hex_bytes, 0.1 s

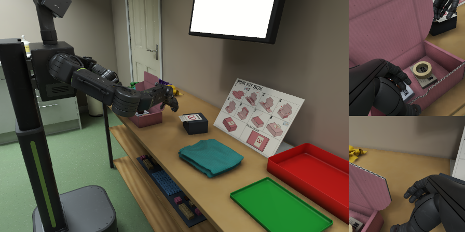R -42 495 1267, -40 76 51, 85 11 51, 51, tips 13 7 104, 18 71 105, 3 71 105, -10 71 102, -23 73 91. L -273 521 1376, 11 94 -33, -92 -3 -39, 37, tips 12 -15 105, 18 -64 106, 3 -64 105, -10 -65 102, -23 -67 92. Base. Camera 1379, 0 40 92, 100 0 0

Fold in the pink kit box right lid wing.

8008008008008008005D48008008008008008008008008008008008008008008007E57FC82F8008008009178067D18008008288008008247FD80081F800800819800800800800
